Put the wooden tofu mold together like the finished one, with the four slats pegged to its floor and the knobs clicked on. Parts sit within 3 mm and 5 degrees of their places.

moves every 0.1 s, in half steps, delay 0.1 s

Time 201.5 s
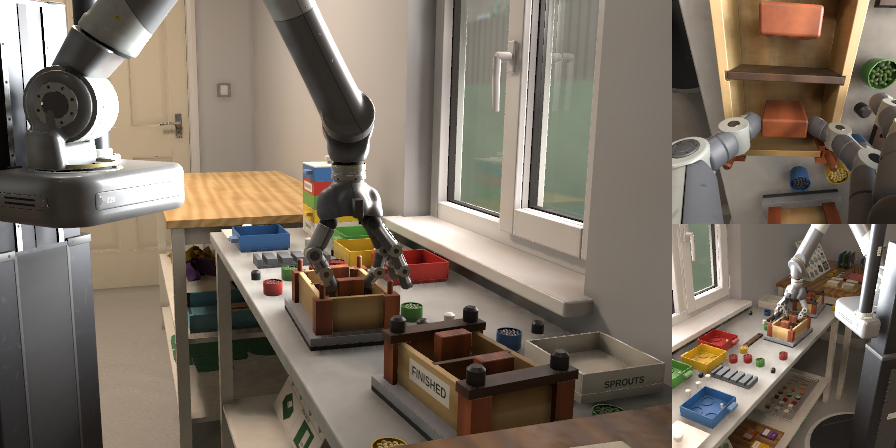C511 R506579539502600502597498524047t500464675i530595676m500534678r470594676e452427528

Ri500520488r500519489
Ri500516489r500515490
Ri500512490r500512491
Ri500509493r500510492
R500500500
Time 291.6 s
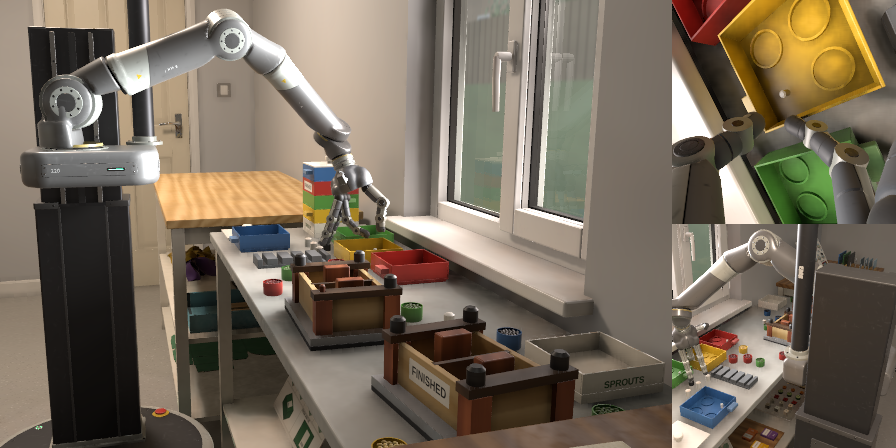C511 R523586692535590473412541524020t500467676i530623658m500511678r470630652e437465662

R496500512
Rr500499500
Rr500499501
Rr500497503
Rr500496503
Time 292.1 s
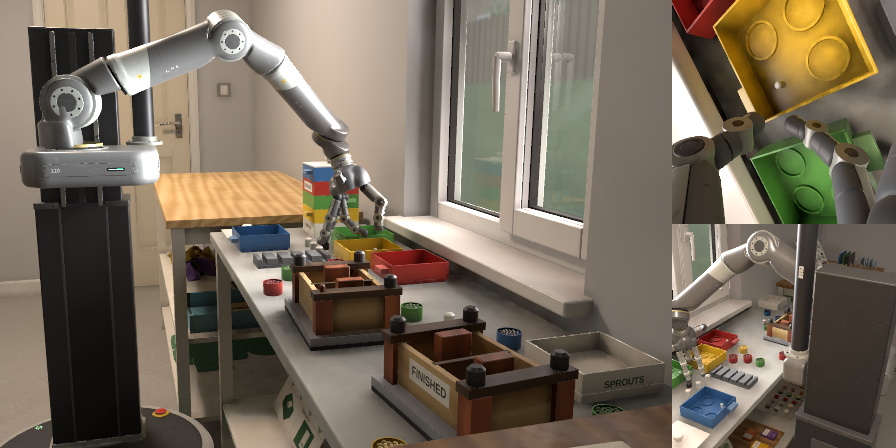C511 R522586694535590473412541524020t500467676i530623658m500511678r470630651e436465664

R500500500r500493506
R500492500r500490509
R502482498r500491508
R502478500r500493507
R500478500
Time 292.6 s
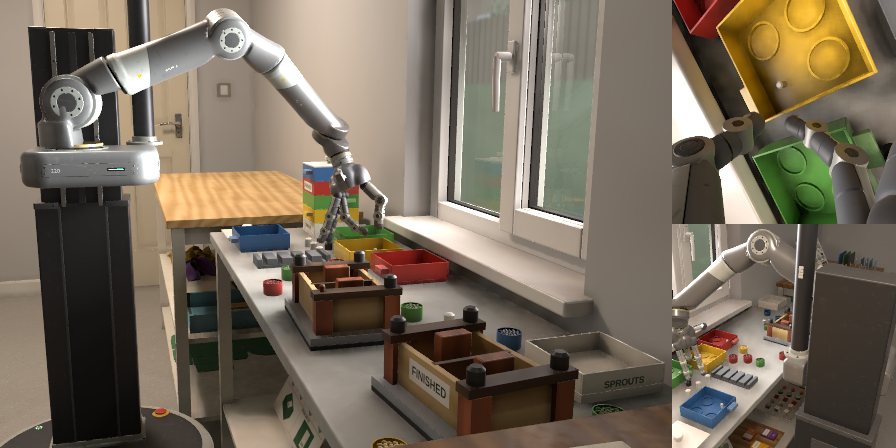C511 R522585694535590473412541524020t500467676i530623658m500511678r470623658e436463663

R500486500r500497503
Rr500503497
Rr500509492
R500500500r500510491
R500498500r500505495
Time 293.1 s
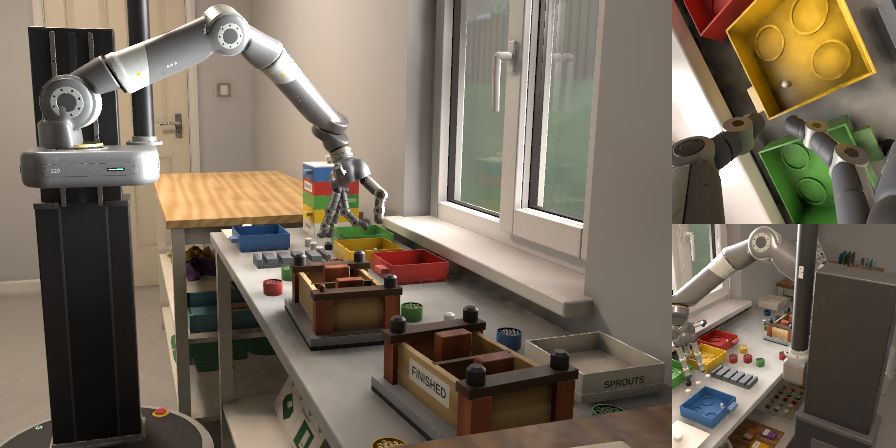C511 R522582694535589473412542524020t500467676i530623658m500511678r470624658e435462663

R500490500r500499501
R500480500r500497503
R498476500
R498480500
R500488500r500501499
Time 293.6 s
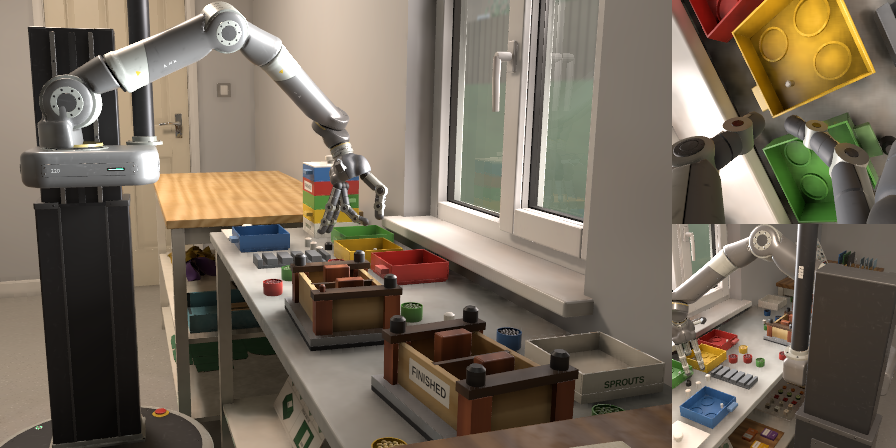C511 R522578694536589473413542524020t500467676i530623658m500511678r470625656e434460663

hold
hold
hold
R488492498502506504500t500504500i500502498m500516500r500500499
R476482498506514506500
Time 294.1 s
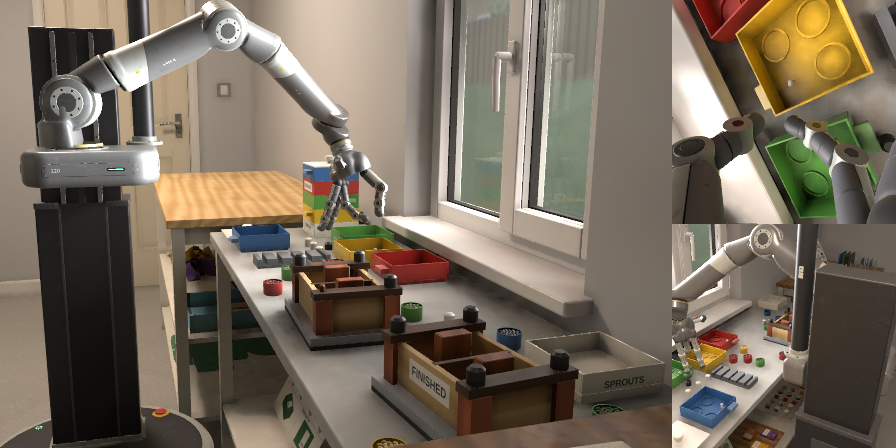C511 R522577694535590473412542525020t500468676i530623658m500511678r470625657e434459663

R462470500510524510500e494480480
R452462502512530512500r500503497
R448456506514534514500i500503497r500503497
R446452512516538516500r500503497
R450448520518540514500
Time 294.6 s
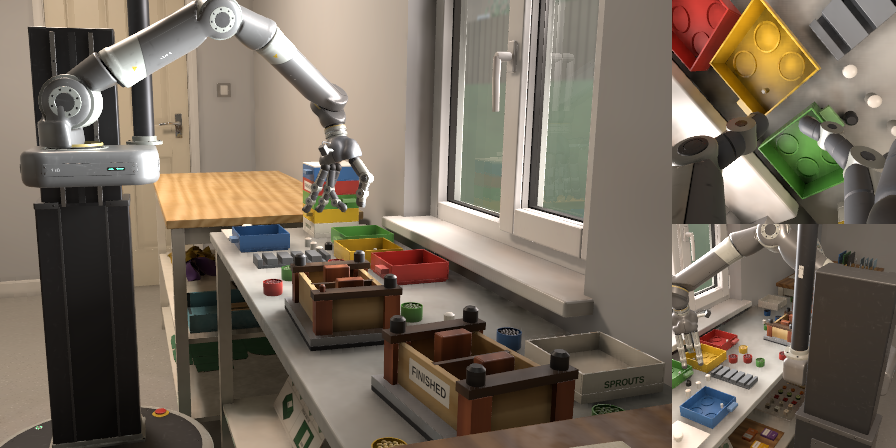C511 R510567695519595476419529550032t500471676i530623659m500526678r470620661e431453658

R456446526520538512500r500503497
R460444530520538510500r500503497
R466442534520540510500r500503497
R472448544524542510500r500503497
R480466548524542508500r500503497
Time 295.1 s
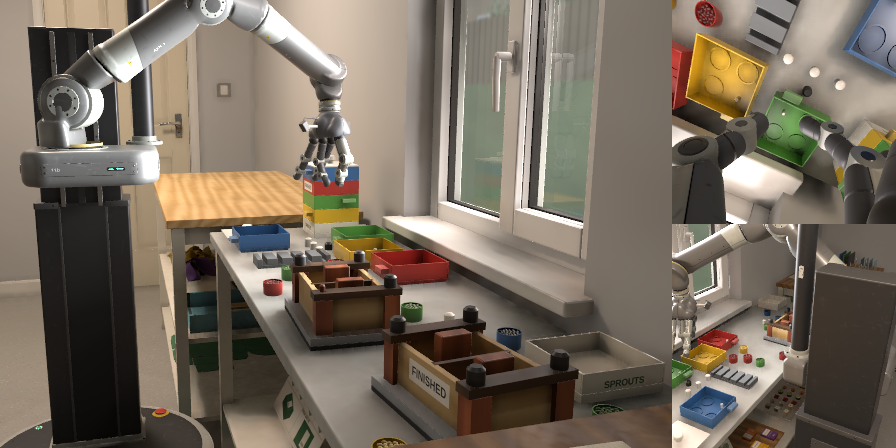C511 R499552704503599490442510581032t500471676i530623659m500527678r470617664e427445653

R486522532516530504500r500504496
R494582512508514502500
R500614502r500506495
R502618500
R498612500
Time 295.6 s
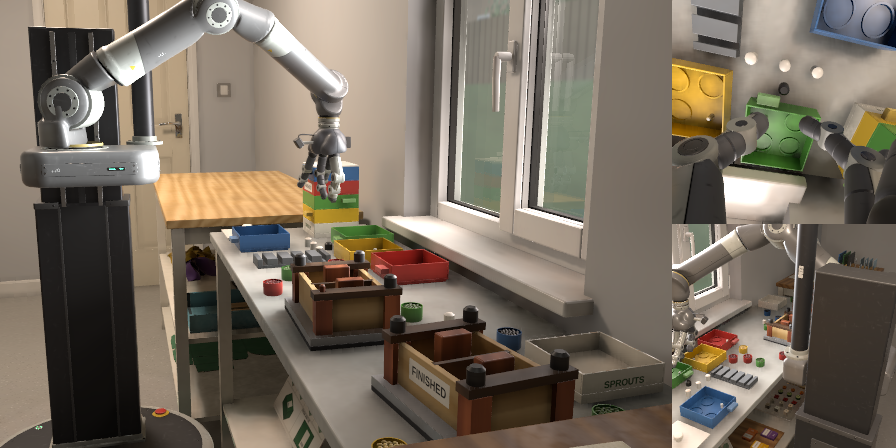C511 R497568709499600500458499591032t500471676i530623659m500527678r470616664e430450652

R498600500r500505496
R500576498r500505496
R500550500r500505496
R500524500r500504496
hold
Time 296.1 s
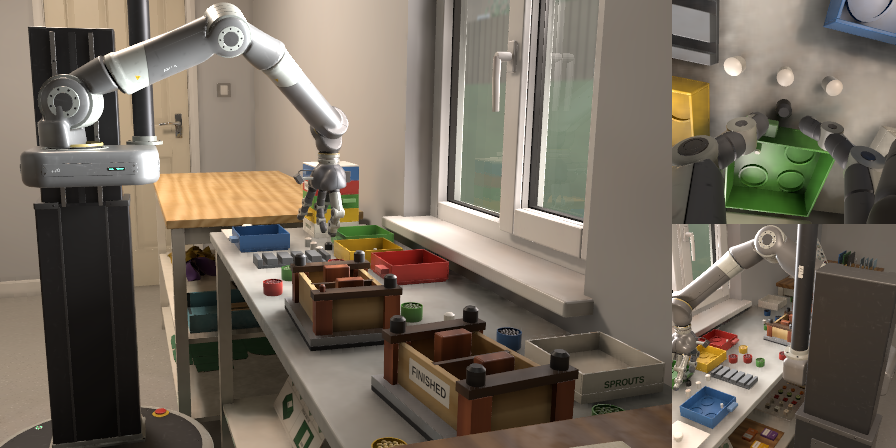C511 R496589709499600500457499590032t500471676i530623659m500527678r470622659e437462654

hold
hold
R500514500
R502528502
R500540504t500499500
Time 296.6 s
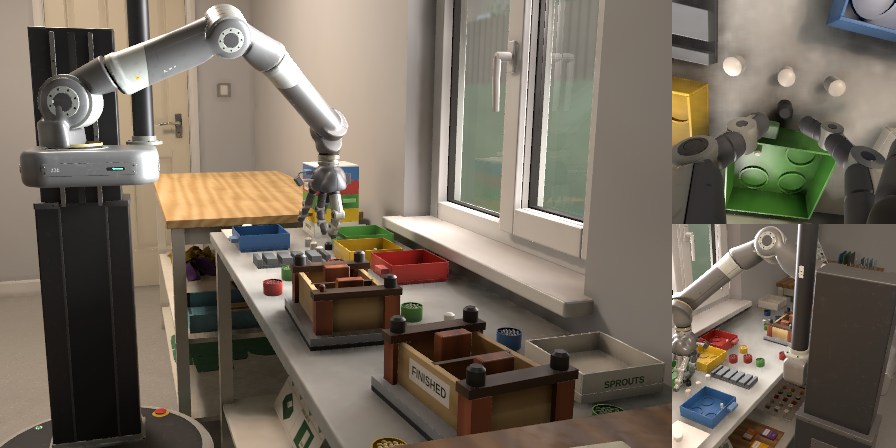C511 R497590709500600500458500591031t500473675i530623659m500527678r470624657e438463654

R500554504
R498562506t500497502
R498568508t500495504
hold
R508508504500500502500t500490507m500502500
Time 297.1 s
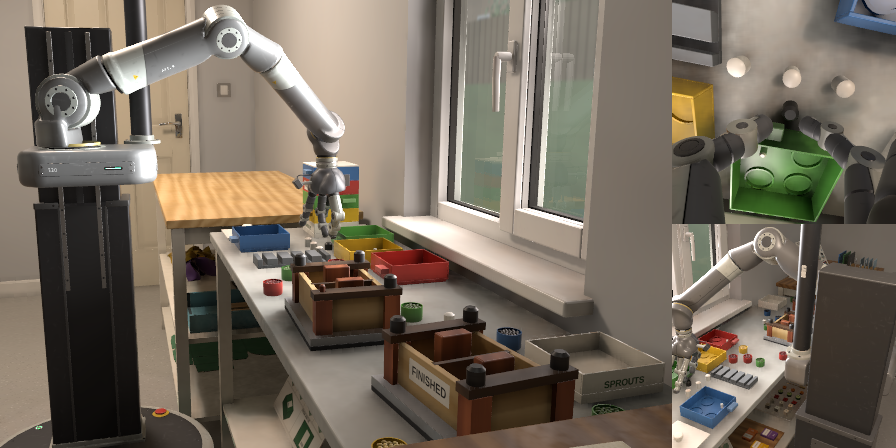C511 R497591708504600497460504591027t500476671i530623659m500527678r470624657e438464657

R508508504500500502500t500488508
Rt500489506
R496514494
Rt500493502
R498516492
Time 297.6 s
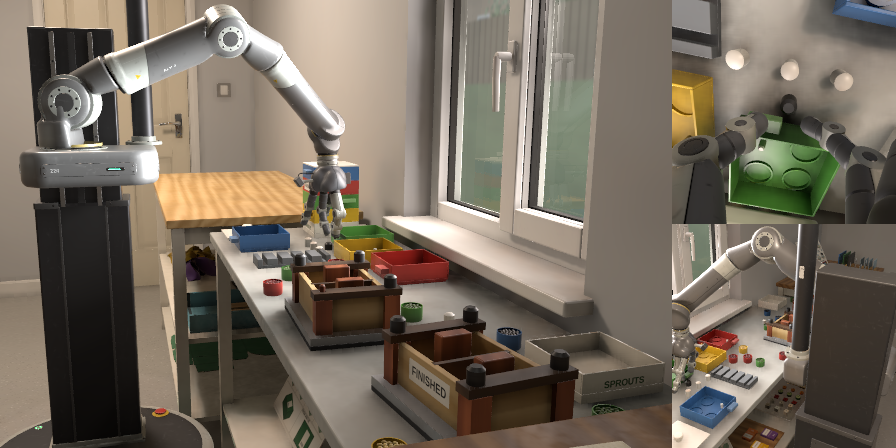C511 R498590710505600495459506591034t500471677i530623659m500528678r470624657e437463659

R498514492
R498512494
R498510496t500491502
R498508496t500491501
R498506496t500491501
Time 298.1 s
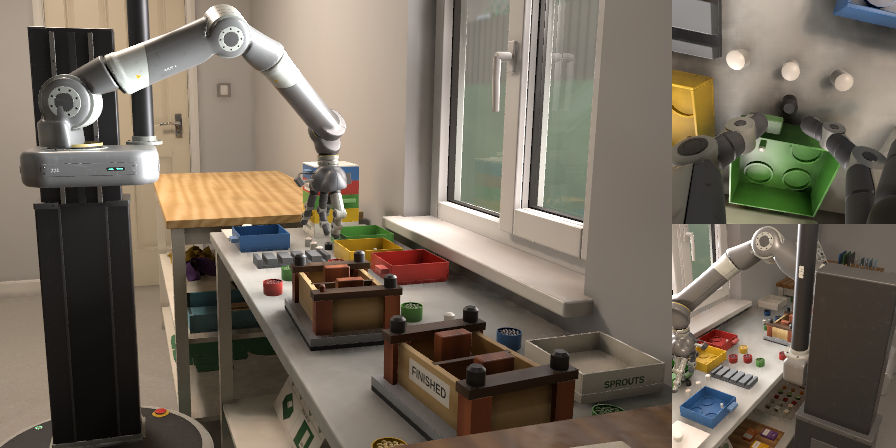C511 R498590709504600496459505591035t500470677i530623659m500528678r470624657e437463658

R498504498
R498502500
R498502500t500508498i500504496m500498500r500502498
R498502500t500515497
Rt500521495
Rt500519495
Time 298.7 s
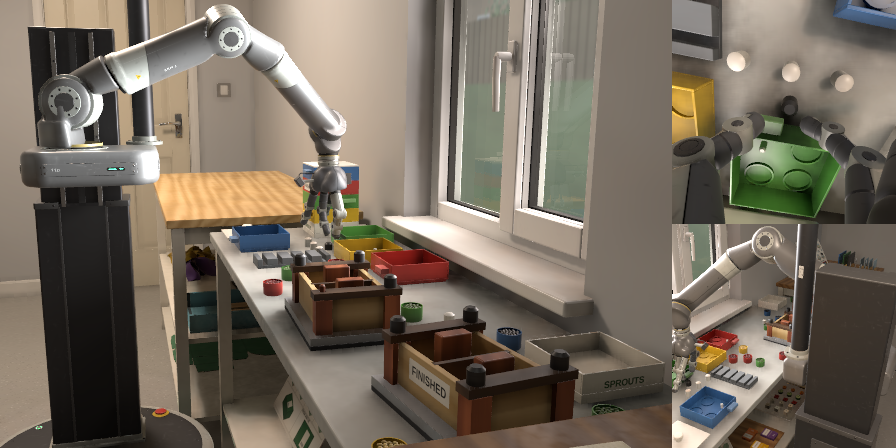C511 R498590709503600496460505591034t500470676i530623659m500527678r470626656e437463658

Rt500506498
Rt500493502
Rt500488503
Rt500489503
hold
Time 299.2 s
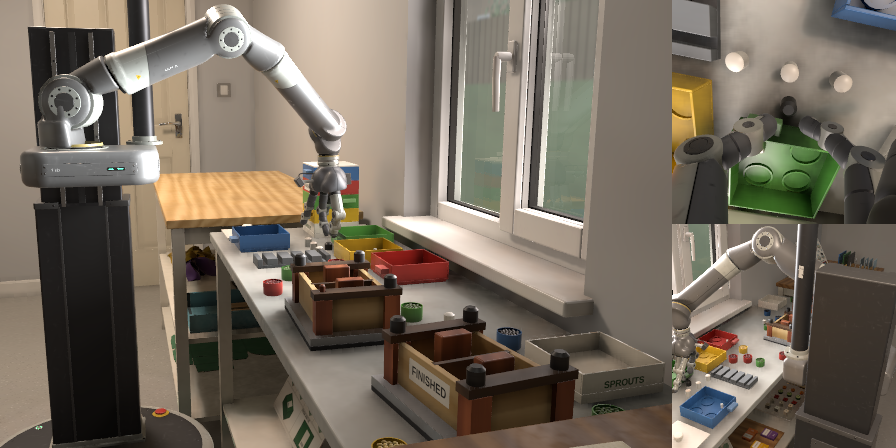C511 R498590709503600497459504591025t500478674i530623659m500527678r470626655e437463658

Rt500492502
R500502498t500491502
Rt500491502
hold
R498498498t500497501
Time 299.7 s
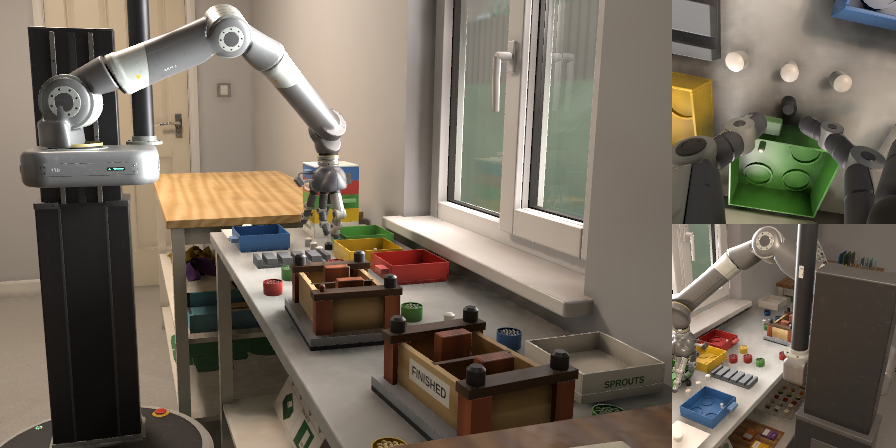C511 R498590709503600497459504591035t500468676i530623659m500527678r470626655e437463658

R494482498502502500500t500501500
R492470502504512496500t500505499
R492476508506534490500
R494490508510554486500
R500496504510560484500
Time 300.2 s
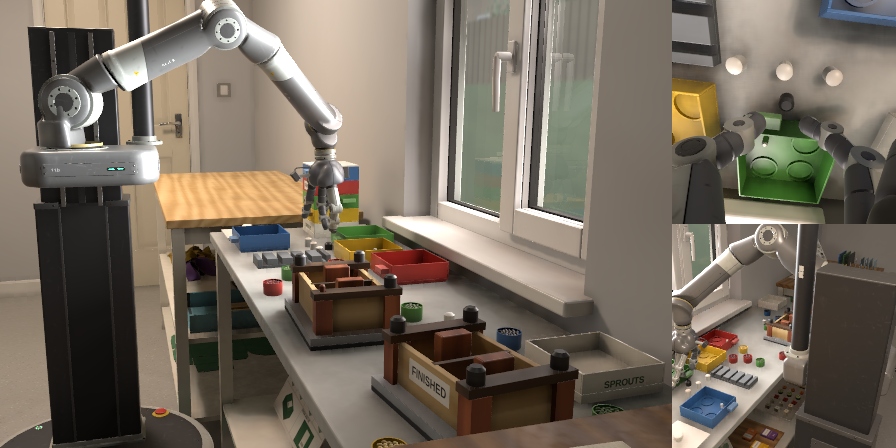C511 R497586710506600499471503596034t500469677i530623659m500527678r470626655e434457657

R500502496508552484500
R494520496504532490500
R492530498
R496520500
R498506500
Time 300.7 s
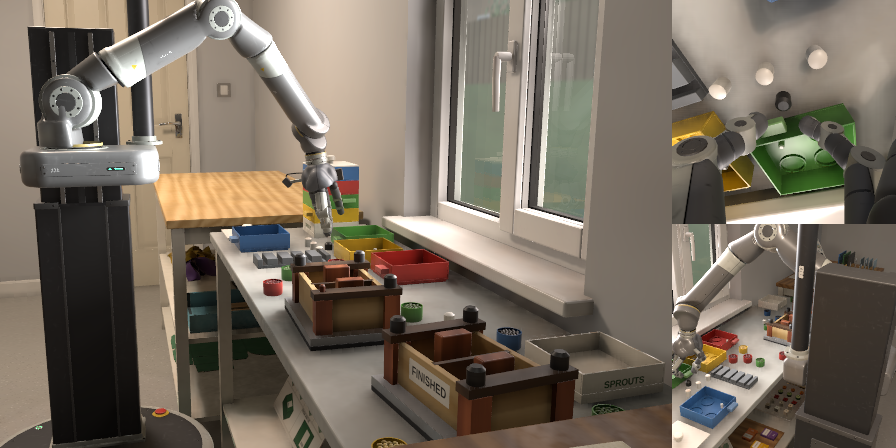C511 R496589710517599500508498600033t500470676i530623659m500527678r470626655e431453661

hold
hold
R500510498
R500522498
R502534500500500498500
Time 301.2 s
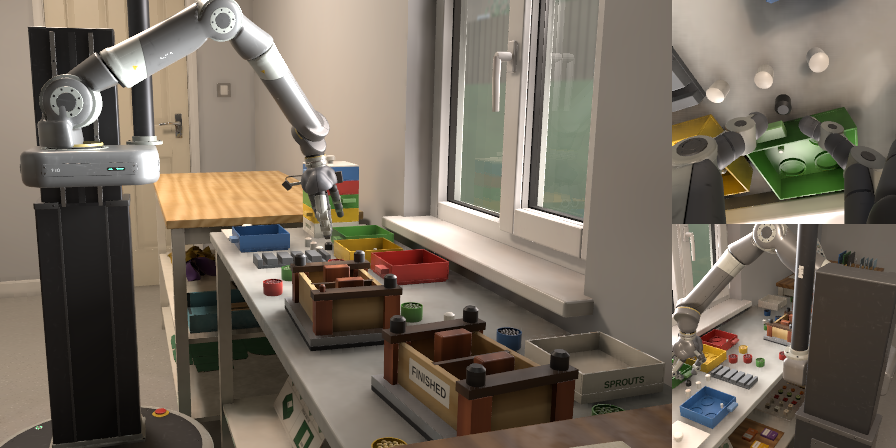C511 R496590710517599500508499600033t500470676i530623659m500527678r470626655e431454662

R502536502
R498532500
R500522500
hold
Rt500501500
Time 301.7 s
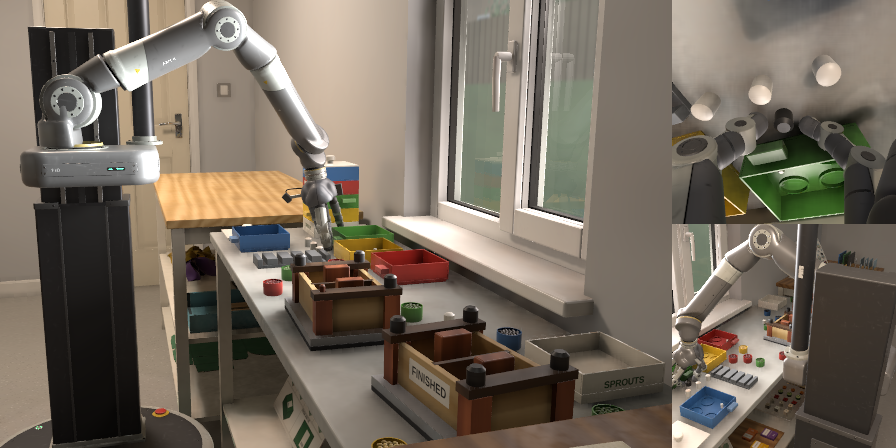C511 R496599710517598500508499600033t500471676i530623659m500527678r470626655e434459664

R500502500500500500500
hold
Rm500494501
Rt500508500m500489497
Rt500514498m500489497
Rm500489496
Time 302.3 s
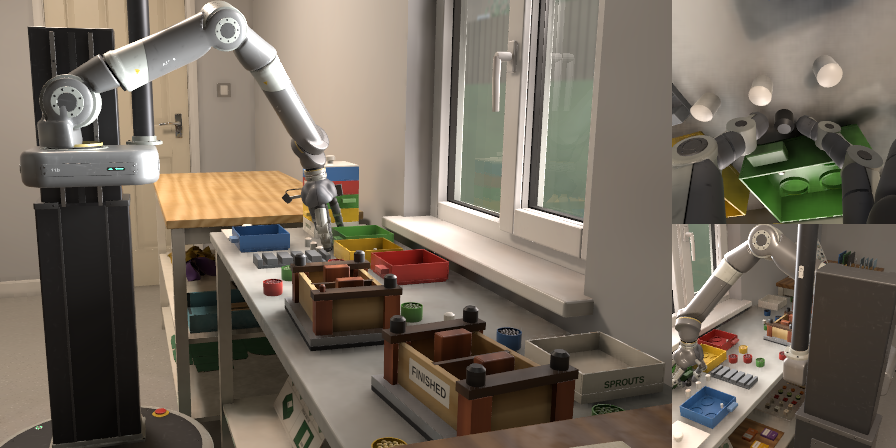C511 R496599710517598499508499600026t500472676i530623659m500522678r470626655e434459664

Rm500489496
hold
hold
hold
hold
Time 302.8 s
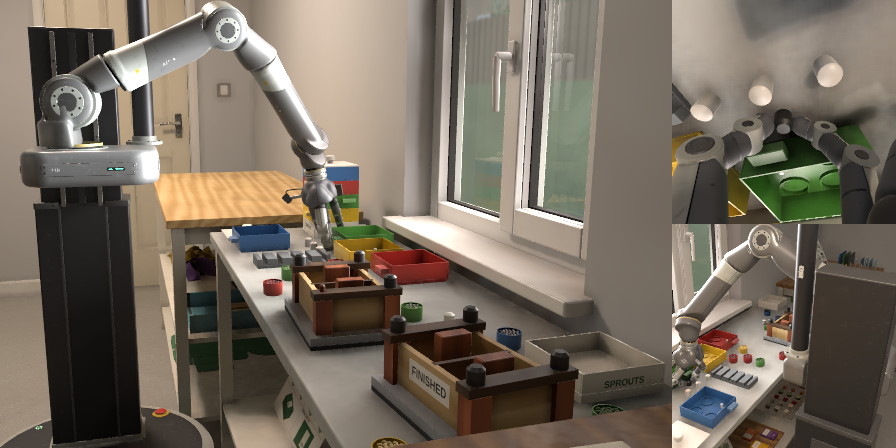C511 R496599710518598499508499600017t500478676i530623659m500518677r470626655e434459664

hold
R498482502
R498456500
R500424496
R500406484
R500418450
